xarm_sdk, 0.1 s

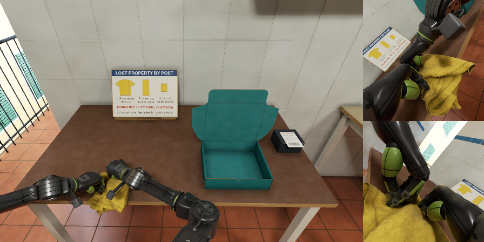R 578 21 817, 32 38 -87, 56 66 49, 0, tips 14 50 121, 22 52 126, 3 48 125, -13 47 122, -28 49 109. L 495 45 820, 16 -10 -98, -82 54 -19, 0, tips 15 -57 117, 21 -43 122, 6 -50 124, -13 -47 122, -27 -49 109. Base. Camera -7 -314 1572, 80 1 -60, 1 -100 -1
right.set_servo_cartesian([578.5, 21.2, 817.0, 150.4, -0.1, 139.8])
right.set_gripper_position(0)
right.move_thumb(13.9, 49.7, 121.3)
right.move_index(21.9, 51.6, 125.8)
right.move_middle(3.4, 48.0, 124.8)
right.move_ring(-12.8, 46.7, 122.0)
right.move_little(-27.8, 48.7, 109.4)
left.set_servo_cartesian([495.1, 44.8, 820.3, -169.3, 0.1, -123.3])
left.set_gripper_position(0)
left.move_thumb(15.0, -57.1, 116.9)
left.move_index(21.2, -43.1, 122.2)
left.move_middle(5.6, -49.8, 124.4)
left.move_ring(-12.8, -46.6, 121.8)
left.move_little(-27.5, -48.7, 109.3)
base.move(0.0, 0.0, 0.0)

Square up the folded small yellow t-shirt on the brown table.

right.set_servo_cartesian([574.1, 20.5, 807.8, 151.4, -0.3, 139.8])
right.move_thumb(20.9, 83.7, 97.9)
right.move_index(18.8, 25.7, 111.7)
right.move_middle(5.1, 36.6, 118.1)
right.move_ring(-12.8, 46.6, 121.9)
right.move_little(-27.7, 48.7, 109.4)
left.set_servo_cartesian([491.6, 45.6, 815.3, -169.8, -0.2, -123.3])
left.set_gripper_position(2)
left.move_thumb(20.1, -78.5, 102.5)
left.move_index(18.4, -27.7, 113.6)
left.move_middle(5.3, -38.8, 118.4)
left.move_little(-27.4, -48.6, 109.3)
